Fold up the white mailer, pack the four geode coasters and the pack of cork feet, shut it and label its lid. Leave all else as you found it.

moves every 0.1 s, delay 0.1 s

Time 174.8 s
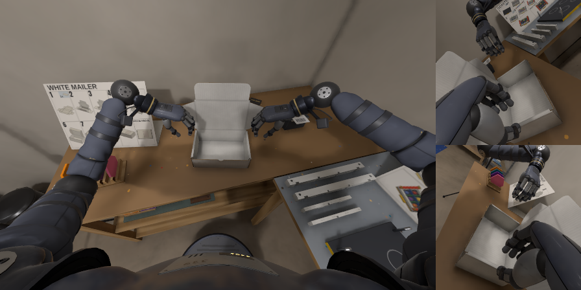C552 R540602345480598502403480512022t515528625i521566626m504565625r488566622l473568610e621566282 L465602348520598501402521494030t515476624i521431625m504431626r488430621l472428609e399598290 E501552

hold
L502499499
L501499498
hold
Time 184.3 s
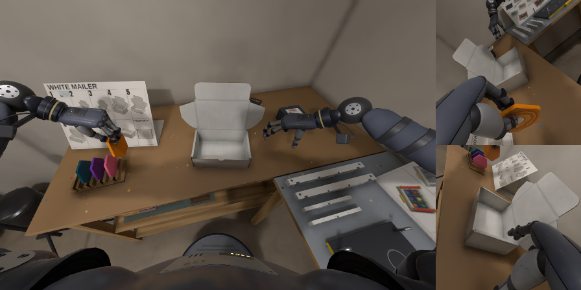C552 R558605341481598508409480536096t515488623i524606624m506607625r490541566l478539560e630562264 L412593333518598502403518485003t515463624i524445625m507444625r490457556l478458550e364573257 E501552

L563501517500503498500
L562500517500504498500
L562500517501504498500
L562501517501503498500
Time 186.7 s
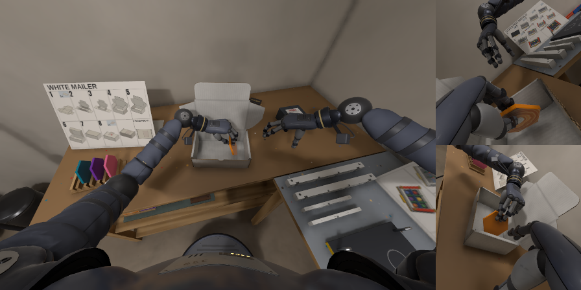C552 R558605341481598508409479536096t515488623i524606624m506607625r490541566l478539560e630562264 L513622351549587498413549503003t515463624i524445625m507444625r490457556l478458550e423608294 E501552

L502516500500500494500
L498512500
L493508500500500500500
L490507500500500502500
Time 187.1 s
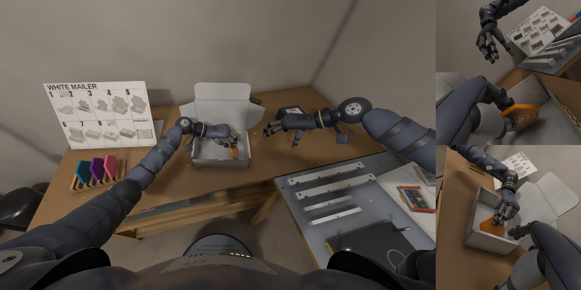C552 R558605341481598508409479536096t515488623i524606624m506607625r490541566l478539560e630562264 L513627351555583498417555503003t515463624i524445625m507444625r490457556l478458550e425611291 E501552

L489508499500500503500
L489511500500500504500
L489514500500500505500
L491515500500500506500e493496501
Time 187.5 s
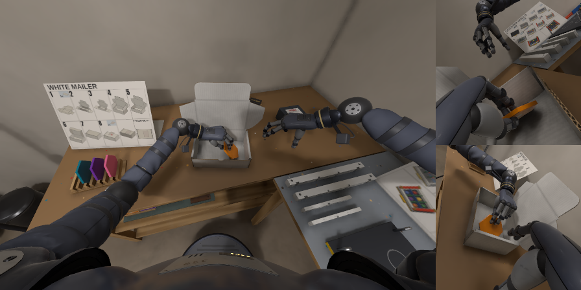C552 R558605341481598508409479536096t515488623i524606624m506607625r490541566l478539560e630562264 L508631351551586499414551503005t516465625i524445625m507445624r490457556l478458550e422611290 E501552

L492517500500500507500
L495515500
hold
hold
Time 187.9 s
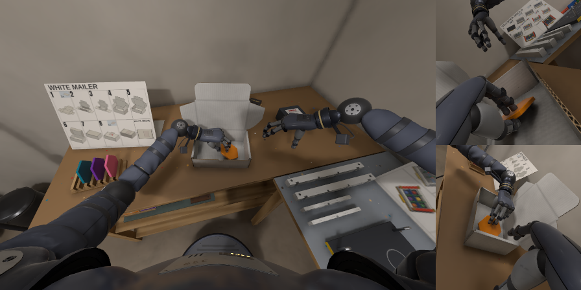C552 R558605341481598508409480536096t515488623i524606624m506607625r490541566l478539560e631562264 L506634352548587499413548503011t517468626i524443626m507441625r490457556l478458550e421611290 E501552

Lt501476492i498510497
Lt500482495i499507498m499507498
L500508500500500505500t500494498i500503499m500503499
L500507500500500506500t500501500i500499500m500499500
L501506500500500506500t500501500i500498500m500498500
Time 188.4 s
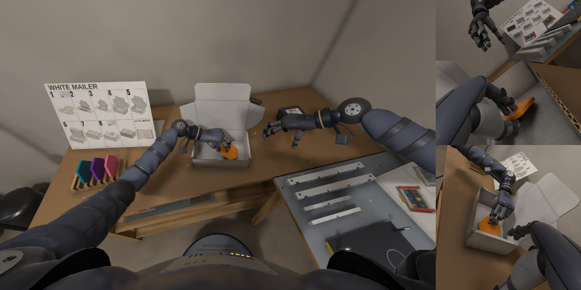C552 R558605341481598508409480536096t515488623i524606624m506607625r490541566l478539560e631562264 L506635352548588499412548503013t517470626i524443626m507441625r490457556l478458550e421611290 E501552

L502504500500500505500t500500499i500496500m500496500
L501503501500500506500t500501499i500496500m500496500
L499503501500500507500t500506498i499488499m500489500r500502504l500501504
Lt499508498i499486499l500501503
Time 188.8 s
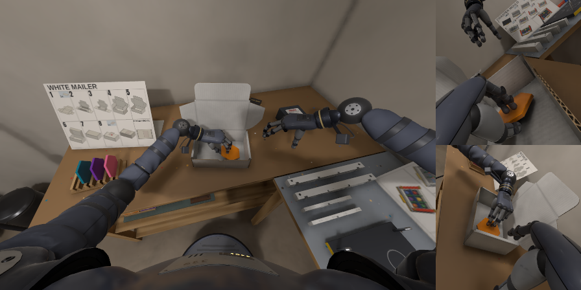C552 R558605341481598508409479536096t515488623i524606624m506607625r490541566l478539560e630562264 L506637351541591499409541503021t517474626i524439626m507437625r490457556l478458550e420610291 E501552

L499500500t499505499i499490499r500502507l501502505
Lt499501500i500497500r500500504l501501502
Lt499498500r500500504l500500502
L498495500500500501500i500501500l500500502
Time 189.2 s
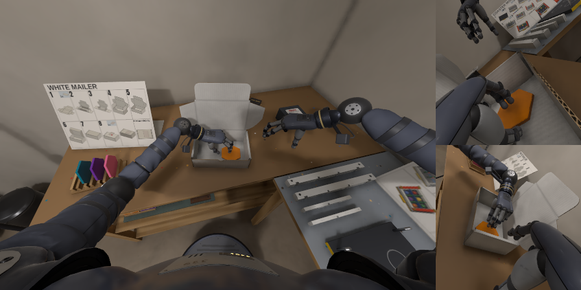C552 R558605341481598508409479536096t515488623i524606624m506607625r490541566l478539560e630562264 L505637352538593499407538503039t516481624i523426625m507428625r490459562l478460556e420609292 E501552

L492473501500500506500i500501500r500500502
L484449501501499511500r500500502
L478438501501499509500l501500502
L475439500500499505500r500501501
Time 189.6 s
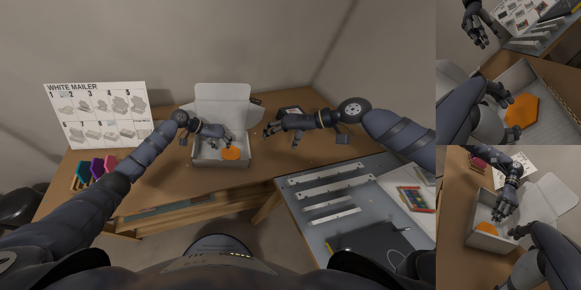C552 R558605341481598508409479536096t515488623i524606624m506607625r490541566l478539560e630562264 L500623352528596500404528503036t515479624i523428625m507428625r490459565l478460558e414601297 E501552

L471445499499498502500
L466453497499498502500
L459465494499497501500
L453476491499497501500
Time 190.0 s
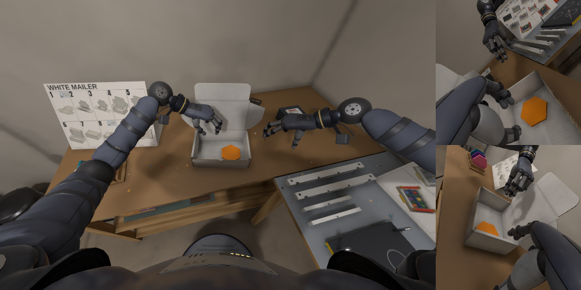C552 R558605341481598508409479536096t515488623i524606624m506607625r490541566l478539560e630562264 L486600351524597501403524500036t515479624i523428625m507428625r490460566l479460559e404592299 E501552

L446489487499497502500
L440498484500497502500
L437503483500496501500
L436504483499496502500
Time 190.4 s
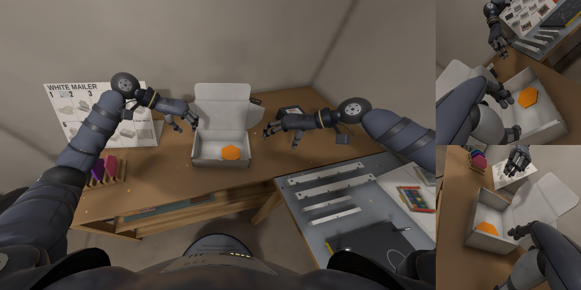C552 R558605341481598508409479536096t515488623i524606624m506607625r490541566l478539560e630562264 L462596346522597502403522494036t515479624i523428625m507428625r490460566l479460559e387590286 E501552

L436505483499496502500e462486460
L436505483499496502500
L436505483499496502500
L436505482499496502500
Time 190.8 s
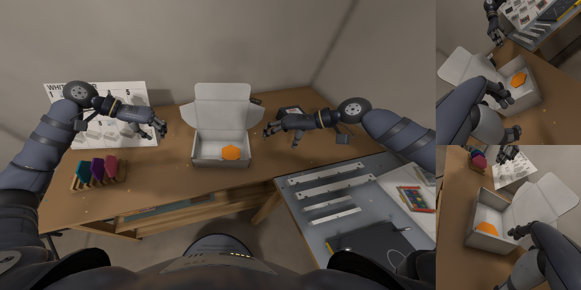C552 R558605341481598508409479536096t515488623i524606624m506607625r490541566l478539560e630562264 L438598340520598503403520489036t515479624i523428625m507428625r490460566l479460559e375585273 E501552

L436505482499496502500
L436505483499496502500
L436505483500496502500
L436505483500496502500
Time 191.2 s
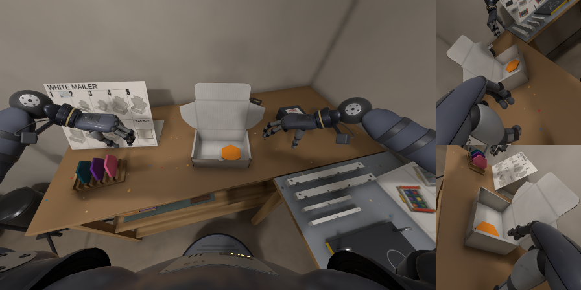C552 R558605341481598508409479536096t515488623i524606624m506607625r490541566l478539560e630562264 L410600332518598503403518482036t515479624i523428625m507428625r490460566l479460559e365576256 E501552

L436505483499496502500
L436505483499496502500
L436505483499496502500
L440505483499496502500
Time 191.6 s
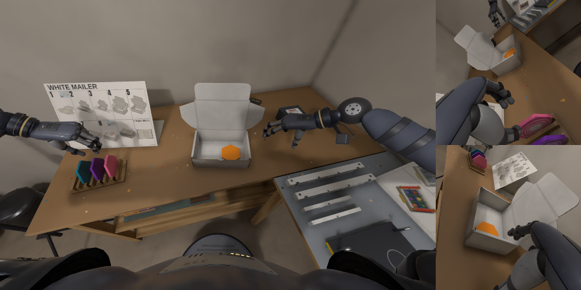C552 R558605341481598508409479536096t515488623i524606624m506607625r490541566l478539560e630562264 L382601326515599504404516476036t515479624i523428625m507428625r490460566l479460559e360567245 E501552

L463504489
L487503496
hold
hold
